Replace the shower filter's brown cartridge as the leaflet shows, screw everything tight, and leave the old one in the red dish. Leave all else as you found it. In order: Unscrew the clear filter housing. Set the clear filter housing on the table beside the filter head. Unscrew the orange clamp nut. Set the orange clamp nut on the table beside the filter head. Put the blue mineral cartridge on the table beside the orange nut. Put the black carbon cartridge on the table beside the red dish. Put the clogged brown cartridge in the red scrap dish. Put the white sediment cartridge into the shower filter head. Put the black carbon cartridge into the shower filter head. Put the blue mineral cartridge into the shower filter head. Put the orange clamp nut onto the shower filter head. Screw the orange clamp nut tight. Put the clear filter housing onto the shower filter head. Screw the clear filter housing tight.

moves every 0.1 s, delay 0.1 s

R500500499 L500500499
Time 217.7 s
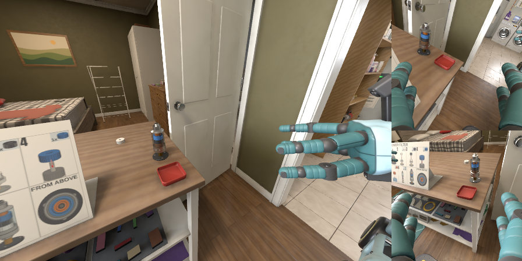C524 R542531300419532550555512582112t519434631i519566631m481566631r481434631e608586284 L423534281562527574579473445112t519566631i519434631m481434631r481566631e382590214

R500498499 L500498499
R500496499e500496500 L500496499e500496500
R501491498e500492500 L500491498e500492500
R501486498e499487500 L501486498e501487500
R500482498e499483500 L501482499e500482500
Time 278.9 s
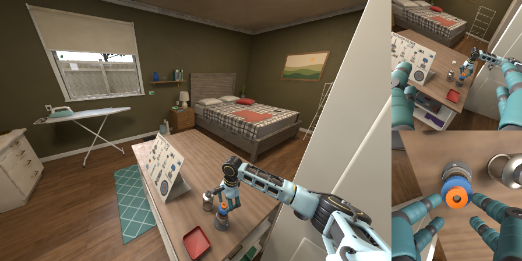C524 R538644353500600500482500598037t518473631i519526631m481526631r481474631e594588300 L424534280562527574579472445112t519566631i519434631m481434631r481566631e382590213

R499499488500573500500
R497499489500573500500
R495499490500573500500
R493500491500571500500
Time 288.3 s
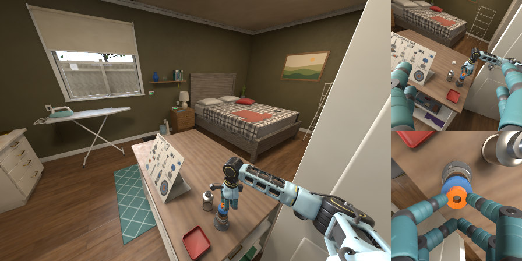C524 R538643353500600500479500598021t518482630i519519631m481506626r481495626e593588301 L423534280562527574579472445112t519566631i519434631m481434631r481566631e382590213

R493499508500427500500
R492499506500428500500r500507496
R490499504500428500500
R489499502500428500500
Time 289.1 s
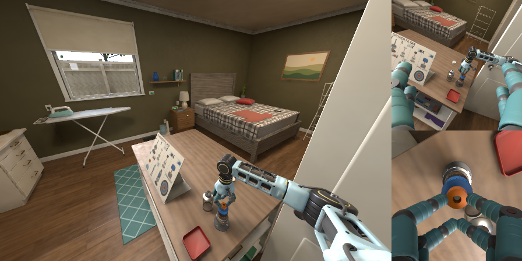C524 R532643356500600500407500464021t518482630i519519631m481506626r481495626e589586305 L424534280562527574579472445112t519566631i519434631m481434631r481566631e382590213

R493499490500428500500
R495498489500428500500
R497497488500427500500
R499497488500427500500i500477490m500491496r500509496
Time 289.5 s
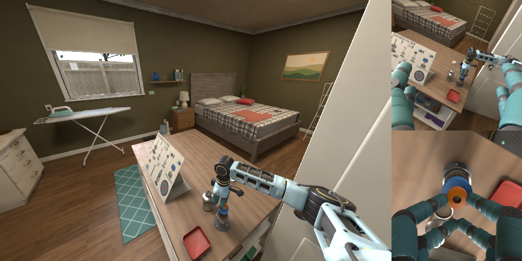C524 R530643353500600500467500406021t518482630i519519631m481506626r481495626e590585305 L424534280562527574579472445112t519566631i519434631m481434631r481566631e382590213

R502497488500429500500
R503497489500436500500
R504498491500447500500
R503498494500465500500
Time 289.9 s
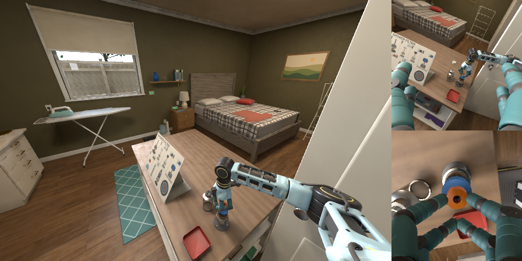C524 R530642350500600500545500411021t518482630i519519631m481507627r481495626e592583305 L424534280562527574579472445112t519566631i519434631m481434631r481566631e382590213

hold
hold
Rt501514495i500478491m500492496r500507496
hold
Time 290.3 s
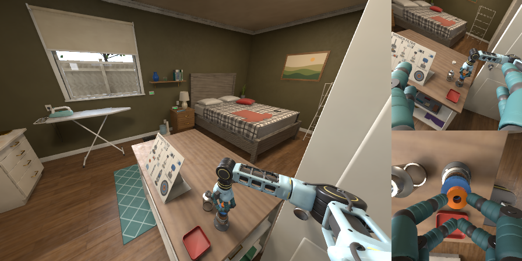C524 R530642349500600500564500423021t518482630i519519631m481507627r481495626e593582304 L424534280562527574579472445112t519566631i519434631m481434631r481566631e382590213

hold
R502490501500507500500m500493496
R505481503500516500500
R513475508500533500500
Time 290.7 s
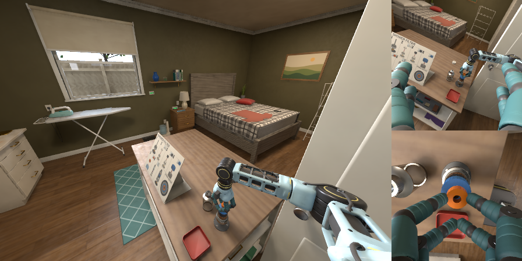C524 R531640349500600500561500421021t519482630i519519631m481507627r481495626e593581304 L424534280562527574579472445112t519566631i519434631m481434631r481566631e382590213

R521477513499548500500
R529486517500560500500
R534497519500564500500
R534511519500565500500
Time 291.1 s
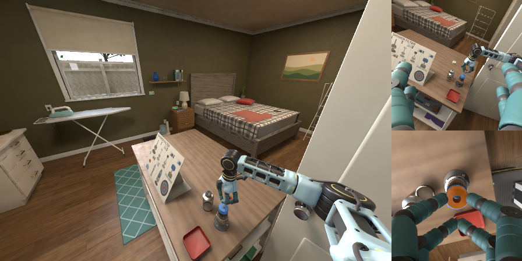C524 R539634355500600500499500400021t519482630i519519631m481507626r481495626e596579303 L424534280562527574579472445112t519566631i519434631m481434631r481566631e382590213

R532522518500566500500e506499495
R529530514500566500500
R527534512500566500500
R525536510501565500500
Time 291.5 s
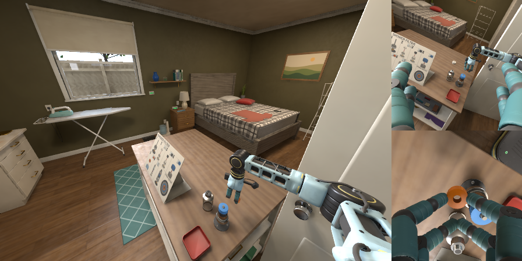C524 R549641360500600499436499423021t519482630i519519631m481507626r481495626e597579301 L423534280562527574579472445112t519566631i519434631m481434631r481566631e382590213

R524538507501565499500
R523538505501566499500t499514495i501477490m500492496
R523538503500566500500
R522538501500566500500
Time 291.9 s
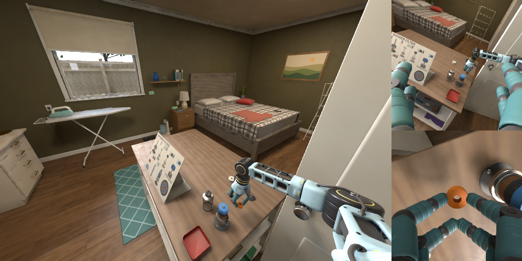C524 R558656363500600499400500501021t518482630i519519631m481507626r481495626e597583300 L423534280562527574579472445112t519566631i519434631m481434631r481566631e382590213

R520538499501562500500
R514538498501544499500
R507537498501523500500
R502529498
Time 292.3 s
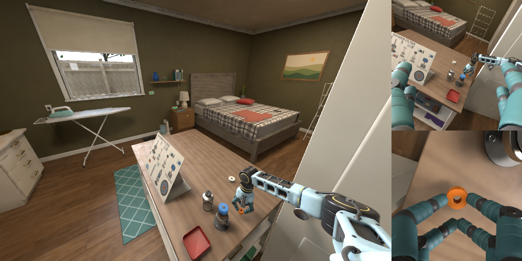C524 R563668363500600499415500553021t518482630i519519631m481507626r481495626e595588299 L423534280562527574579472445112t519566631i519434631m481434631r481566631e382590213

R500520499500502500500
R500510499
hold
hold
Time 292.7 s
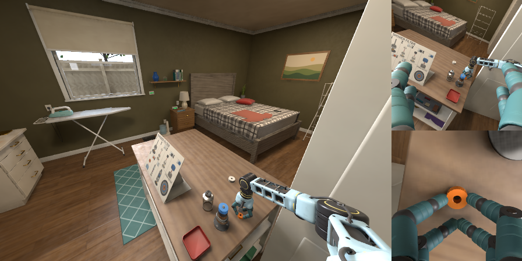C524 R563675363500600499417500556021t518482630i519519631m481507626r481495626e594590299 L423534280562527574579472445112t519566631i519434631m481434631r481566631e382590213

R500499499501500500500
R500499499
hold
hold
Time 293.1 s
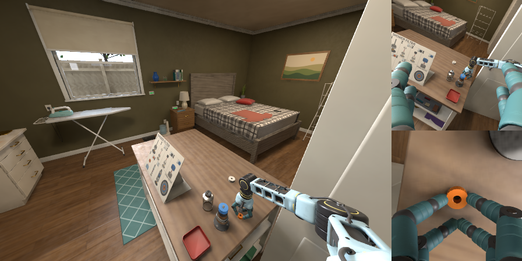C524 R563675363500600500417500556021t518482630i519519631m481507626r481495626e594590299 L423534280562527574579472445112t519566631i519434631m481434631r481566631e382590213

Rt500507498i500488496m500496498r500504498
Rt500499500i500499500m500499500r500499500
Rt500498500i500502500m500502500r500498500
Rt500496500i500504500m500504500r500496500
Rt500490500i500511500m500515502r500485502
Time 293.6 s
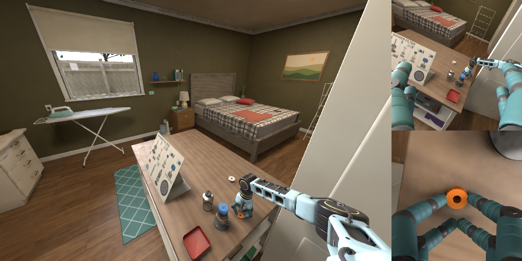C524 R563675363500600500417500556025t518480631i519521631m481508627r481493627e594590299 L423534280562527574579472445112t519566631i519434631m481434631r481566631e382590213

Rt500482500i500518500m500523504r500476504
Rt500487500i500512500m500522504r500477504
Rm500516502r500483502
Rm500509501r500490501
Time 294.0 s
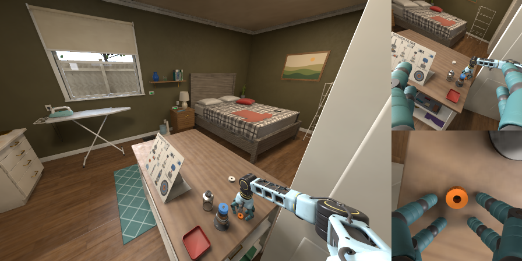C524 R563675363500600500417500556055t518464631i519535631m481529630r481472630e594590299 L423534280562527574579472445112t519566631i519434631m481434631r481566631e382590213

Rm500505500
R499493499501503500500
R497481498503508501500m500502500
R492468497507519503500
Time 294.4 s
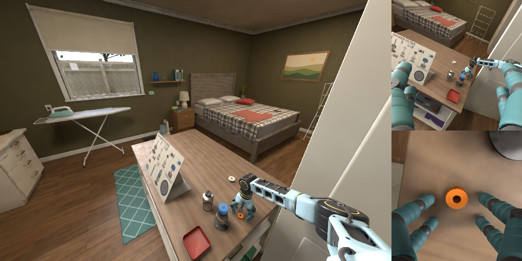C524 R563674363500600501419499558056t518464631i519536631m481535631r481465631e595589299 L423534280562527574579472445112t519566631i519434631m481434631r481566631e382590213

R486458496512535506500
R481451495515547511500
R479447495516554515500
R478445495516556519500
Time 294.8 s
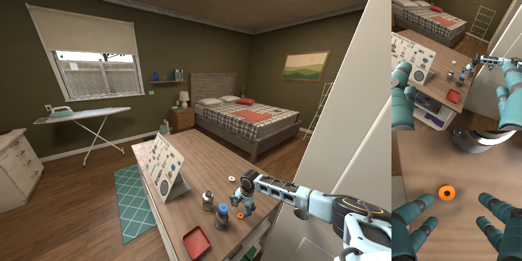C524 R558660363496599516449484585056t518464631i519536631m481536631r481465631e604579294 L424534280562527574578472444112t519566631i519434631m481434631r481566631e382590213

R478445495515556523500
R476447493514555527500
R473450490514553530500
R468458486513551533500
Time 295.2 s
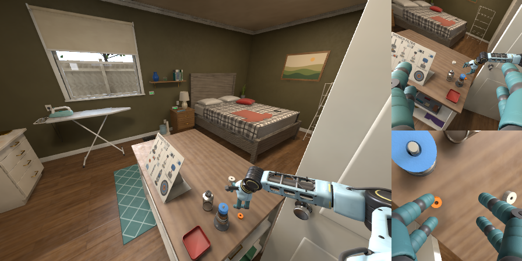C524 R550641362489591540518463591056t518464631i519536631m481536631r481465631e610565290 L423534281562527574578472445112t519566631i519434631m481434631r481566631e382590213

R463469482512549536500
R462487480511547540500
R466507480510545543500
R474518484509537538500
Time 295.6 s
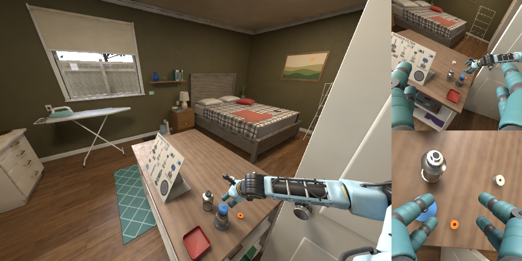C524 R538632357484578561578472557056t518464631i519536631m481536631r481465631e610564289 L423534281562527574579472445112t519566631i519434631m481434631r481566631e382590214

R485521489506524526500
R491519494503512515500e497526498
R498518497502506509500e500528490
R502518498501505507500e501529486
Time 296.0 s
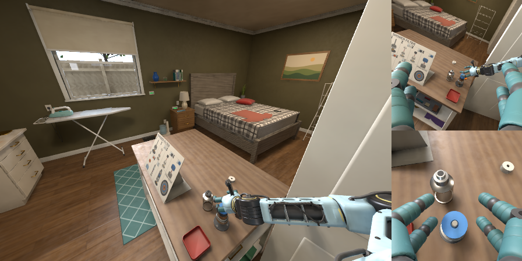C524 R532639354480568571595496531056t518464631i519536631m481536631r481465631e609573288 L423534281562527574579472445112t519566631i519434631m481434631r481566631e382590213

R504517499501505505500e501525487
R503515499e499520491
R501511499e498516494
R501507499
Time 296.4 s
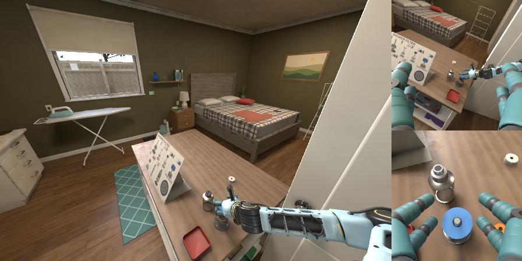C524 R533645354480566572596501527056t518464631i519536631m481536631r481465631e609581285 L423534281562527574579472445112t519566631i519434631m481434631r481566631e382590213

hold
hold
hold
Rt501501500i500499500m500499500r500501500
R500499499t501510500i500495500m500495500r500505500
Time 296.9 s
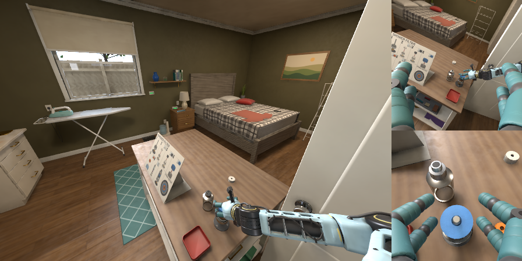C524 R533646354480566572596500527056t518464631i519536631m481536631r481465631e609581284 L423534281562527574579472445112t519566631i519434631m481434631r481566631e382590213

hold
Rt500505500i500495500m500495500r500505500e500504497
Rt500503500i500495500m500495500r500505500
Ri500495500m500495500r500505500
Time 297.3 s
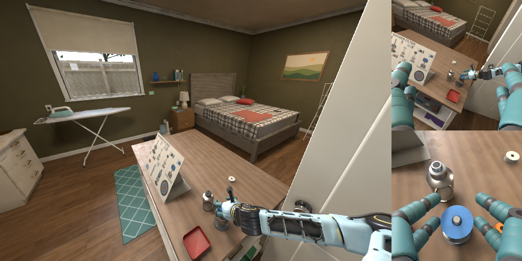C524 R533646354480566572596501527042t519472631i519531631m481531631r481470631e609582284 L423534281562527574579472445112t519566631i519434631m481434631r481566631e382590213

Rt500501500i500499500m500499500r500501500
Rt500507499i500489498m500489498r500511498
Rt500514496i500479493m500478493r500522493
R501492499t500517494i500473490m500472490r500528490
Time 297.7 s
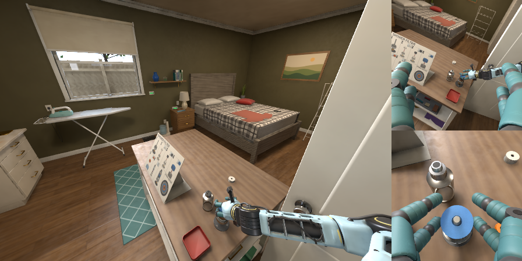C524 R533646354480566572596501527025t519479630i519521630m481528631r481473631e609582284 L423534281562527574579472445112t519566631i519434631m481434631r481566631e382590213

R501479499t500495501i500505501m500498500r500501500e504489500
R504467503501501500500e506482500
R509461509500503500500m500498501r500502500e506477501
R518467520500505500500e504486498
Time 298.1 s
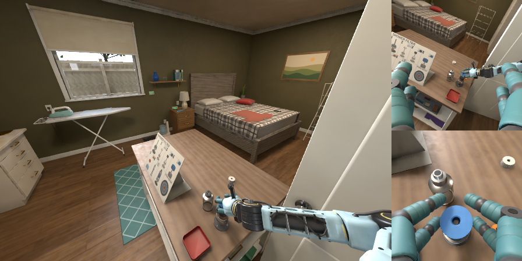C524 R534637355481566573597501525030t519476630i519522630m481528631r481471631e611577284 L423534281562527574579472445112t519566631i519434631m481434631r481566631e382590213

R528481532500508500500i500504501m500497500r500505500e502507491
R535503538501510499500m500496500e497534485
R535526537501512500500r500505499e488556481
R531544532501512500500m500495499r500505499e478567481
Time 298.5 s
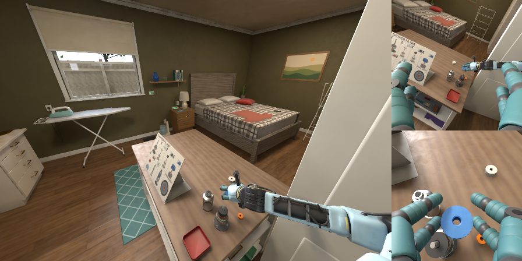C524 R546637369490566574599501513035t519474631i519526631m481528632r481472632e610584280 L423534281562527574579472445112t519566631i519434631m481434631r481566631e382590213

R526554527500512500500r500506499e472562486
R522559524500512500500m500494498e469552493
R520560523501511499500e464548494
R515558518501509499500m500493498r500507498e463543494
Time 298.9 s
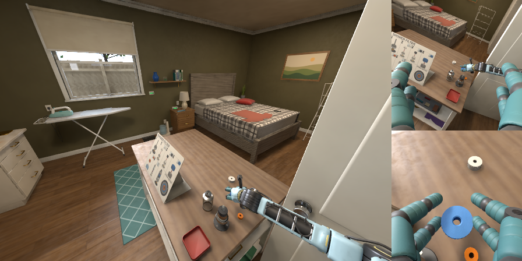C524 R554655377499566575600501501035t519474631i519526631m481528631r481472632e601603276 L423534281562527574579472445112t519566631i519434631m481434631r481566631e382590213

R509553511501506499500e467535495
R504541504
R500528500m500492498r500508498
R499516499500501500500
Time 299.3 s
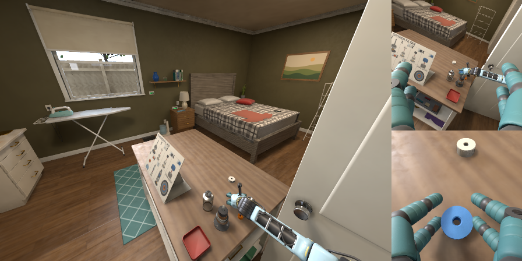C524 R557670380504566575600500495035t519474631i519526631m481528631r481472631e592612275 L423534280562527574579472445112t519566631i519434631m481434631r481566631e382590213

hold
Rm500492499r500509498
Rm500492499
Rm500491499
Rr500510498
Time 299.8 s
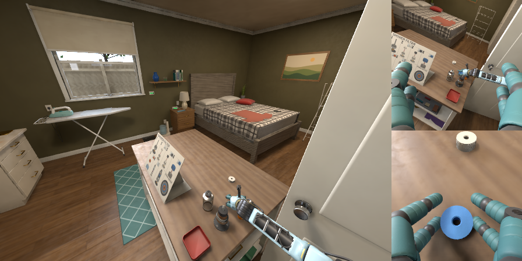C524 R557672380504566575600500495035t519474631i519526631m481527631r481472631e591613275 L423534281562527574579472445112t519566631i519434631m481434631r481566631e382590214

Rt500492500i500508500m500499499r500502499
Rt500490500i500510500m500503499r500498499
Rm500505499r500497499
Rm500505500r500496500
R500499499m500505500r500495500
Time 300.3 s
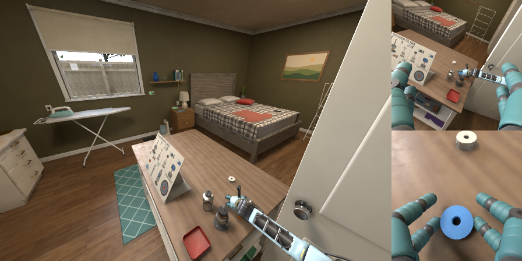C524 R557672380504566575600500495053t519465631i519534631m481531630r481470630e591613275 L423534281562527574579472445112t519566631i519434631m481434631r481566631e382590213

Rm500504500r500495500
R500496499m500503500r500496500
R499485498
R498472496500499500500
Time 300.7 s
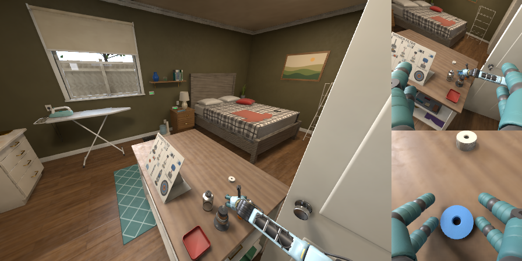C524 R557671380504566575600500495055t519465631i519536631m481535630r481465630e591613275 L423534280562527574579472445112t519566631i519434631m481434631r481566631e382590213

R492458490500496500500e520483499
R486450483500494500500e525478499
R481445478500493500500e525475499
R478445475500492500500e522476499
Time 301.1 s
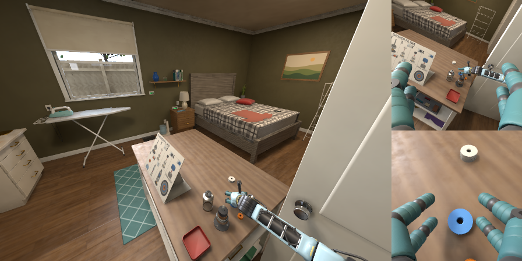C524 R554657376501566575600500499055t519465631i519536631m481535630r481464631e599606274 L423534280562527574578472445112t519566631i519434631m481434631r481566631e382590213

R476445473500492500500e519477500
R474449470500492500500e516480500
R470458466500492500500e511487499
R467473462500492500500e505495497
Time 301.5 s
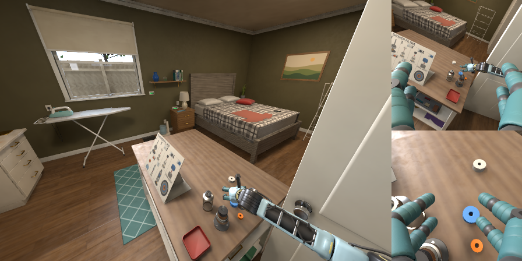C524 R545639367494566575600500508055t519465631i519536631m481535630r481464631e605599273 L423534281562527574578472445112t519566631i519434631m481434631r481566631e382590213

R468499463500493500500e498506493
R472522467500494500500e493513489
R482537478e491517488
R491540489e491515489
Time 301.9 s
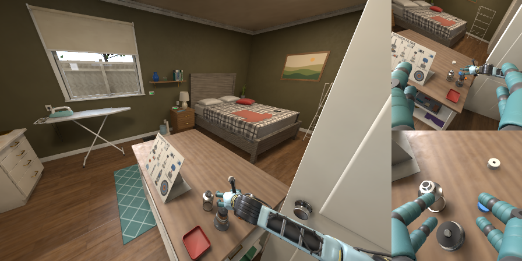C524 R535640356488566574599499516055t519465631i519536631m481535630r481464631e603603270 L423534281562527574579472445112t519566631i519434631m481434631r481566631e382590214

R497532495e493512492
R499521498
R500511498
R501504499
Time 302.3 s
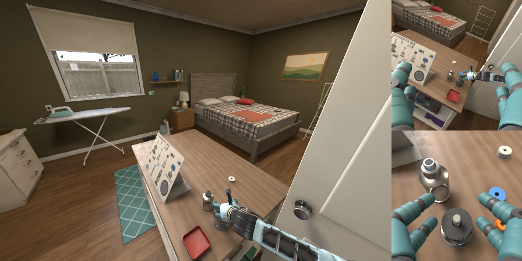C524 R533650354488566574599500517055t519465631i519536631m481535630r481464631e601606268 L423534281562527574579472445112t519566631i519434631m481434631r481566631e382590213

hold
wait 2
Rt500501500i500499500m500499500r500501500
Rt500505500i500495500m500495500r500505500
hold
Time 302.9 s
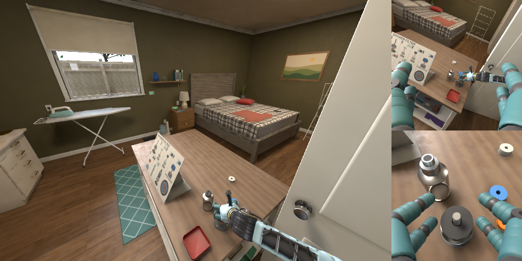C524 R533650354487566574599500517054t519465631i519535631m481535631r481465631e601606268 L423534281562527574579472445112t519566631i519434631m481434631r481566631e382590214

Rt500505500i500495500m500495500r500505500
Rt500505500i500495500m500495500r500505500
Ri500495500
Rt500503500m500496500r500504500
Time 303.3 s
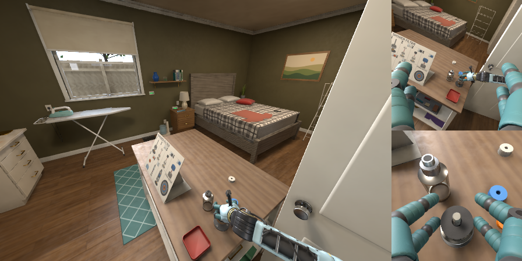C524 R533650354487566574599500517042t519471631i519530631m481530631r481470631e601606268 L423534281562527574579472445112t519566631i519434631m481434631r481566631e382590214

Rt500506499i500489498m500489498r500511498
Rt500515495i500476492m500475492r500525492
Rt500521492i500468486m500466486r500534486
Rt500496502i500507502m500499501r500502501
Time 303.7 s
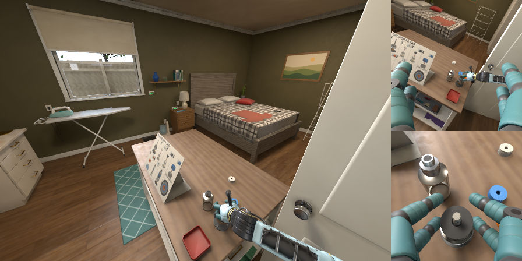C524 R533650354487566574599500517016t519482628i519514628m481527630r481473631e601606268 L423534281562527574579472445112t519566631i519434631m481434631r481566631e382590214

R500492499m500499501
R500479499
R500466499m500497500r500504500
R500458499m500496500e509485511
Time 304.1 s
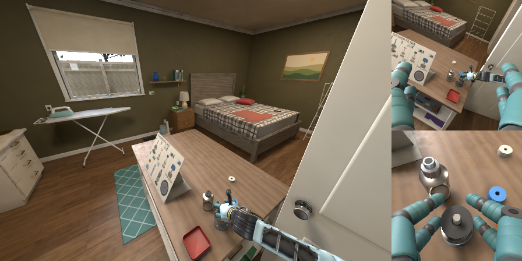C524 R533646354487566574599500517032t519475631i519524631m481529632r481471632e602604269 L423534281562527574579472445112t519566631i519434631m481434631r481566631e382590213

R489457501500498500500r500505499e502489519
R472459503500494500500m500495499r500505499
R456474506500491500500m500494499
R445493507500489500500r500506499
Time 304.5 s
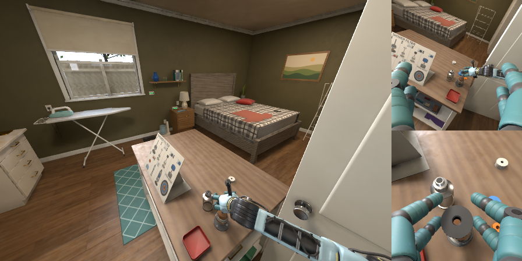C524 R528633355485566574598500520035t519475631i519526631m481529632r481472632e600603277 L423534281562527574579473445112t519566631i519434631m481434631r481566631e382590214

R442515507500488500500m500494499
R443532506500488501500m500493499
R448544505500488501500m500493498r500507498e465522508
R452551504500487501500m500492498e468519505
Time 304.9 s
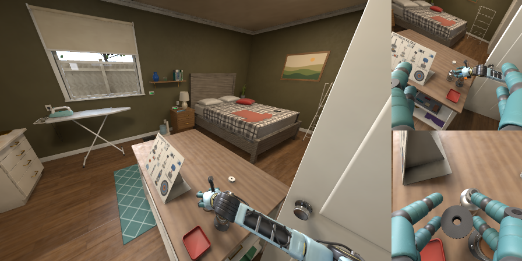C524 R509638358476566571595500533035t519475631i519526631m481528632r481472632e587613282 L423534281562527574579472445112t519566631i519434631m481434631r481566631e382590213

R456555503500487501500r500508498e470516504
R459558503500487501500m500492498r500508498e470515503
R467556502500489501500m500492498e472513501
R477552501500492501500m500491498r500509498e477511499
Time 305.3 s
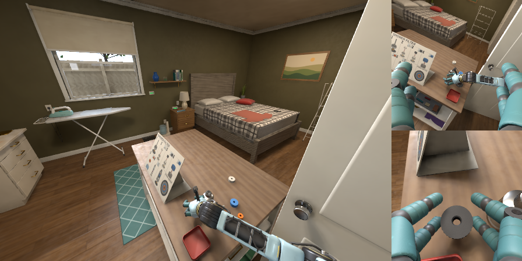C524 R493657360466566566589500546035t519475631i519526631m481528631r481472631e576618284 L423534280562527574579472445112t519566631i519434631m481434631r481566631e382590213

R488542499e483508497
R495530498e490505497
R500518498500499500500r500510498
Rm500490498
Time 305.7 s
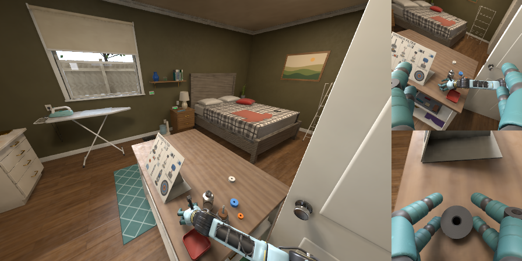C524 R488670360462566565586500550035t519475631i519526631m481528631r481472631e572620283 L424534280562527574579472445112t519566631i519434631m481434631r481566631e382590213

hold
Rr500511498
Rm500489498r500511497
Rm500489497r500512497
Rt500493500i500507500m500496498r500505498
Rt500489500i500510500m500501499r500500499
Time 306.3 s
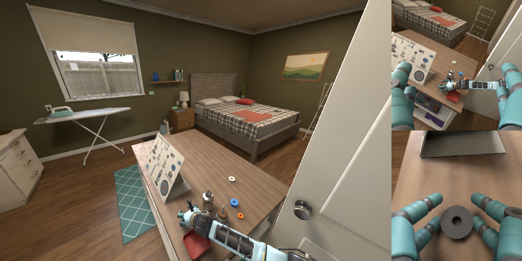C524 R488671360462566564586500551036t519474631i519526631m481528631r481472631e572620283 L423534280562527574579472445112t519566631i519434631m481434631r481566631e382590213

Rm500502499r500499499
Rm500503500r500497499
Rm500503500r500497500
Rm500505500r500495500
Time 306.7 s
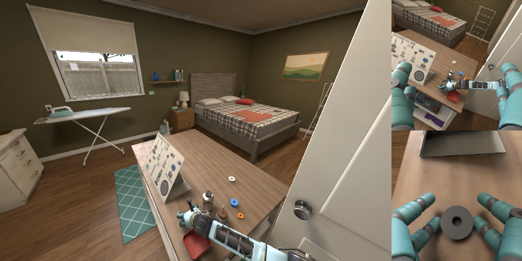C524 R488672360462566564586500551055t519464631i519535631m481531630r481470630e572620283 L423534280562527574579472445112t519566631i519434631m481434631r481566631e382590213

R501497499m500505501r500495501
R502485499
R506472499500502500500r500497501
R516459497500505500500m500501500
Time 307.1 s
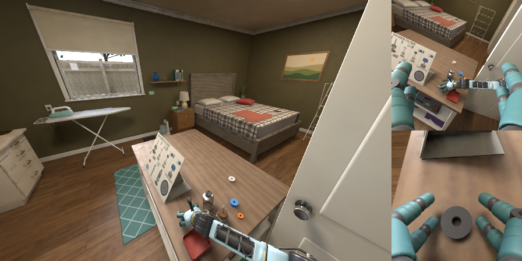C524 R489668360462566565586500550056t519464631i519536631m481535631r481465631e573619283 L424534280562527574579472445112t519566631i519434631m481434631r481566631e382590213

R527452496500508500500r500499500
R535448495500510500500e528486500
R539448495499511499500
R542449495499511499500
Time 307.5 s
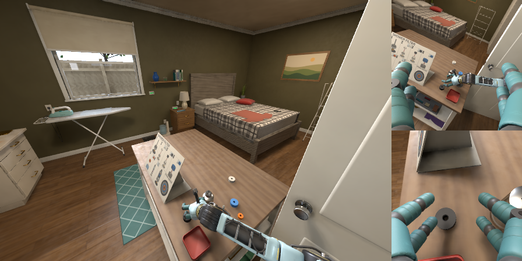C524 R499651359469567568591500541056t519464631i519536631m481536631r481464631e582615282 L423534280562527574578472444112t519566631i519434631m481434631r481566631e382590213

R544452495499511499500
R548456494499511499500
R551464493499512499500e535474494
R555483492499512500500
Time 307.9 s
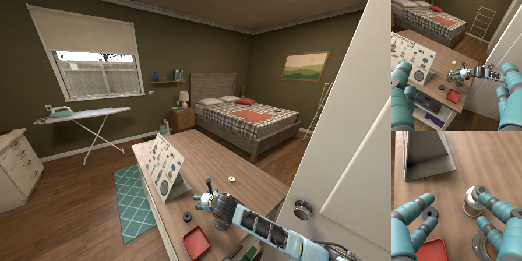C524 R515636357478568570596500529056t519464631i519536631m481536631r481464631e593608281 L423534280562527574578472444112t519566631i519434631m481434631r481566631e382590213

R555504493499511500500
R546526494499509499500
R533540496500507499500e512497479
R519547497
